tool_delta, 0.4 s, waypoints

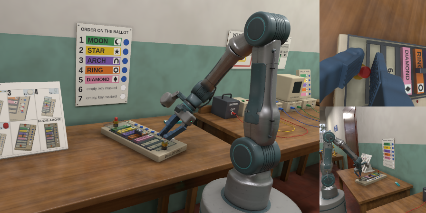R 59 448 1106, -59 80 -12, -54 -28 79, 14. Base. Camera 551, 3 28 96, 100 -10 0

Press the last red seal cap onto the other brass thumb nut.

R496499507499500500486 B500500500
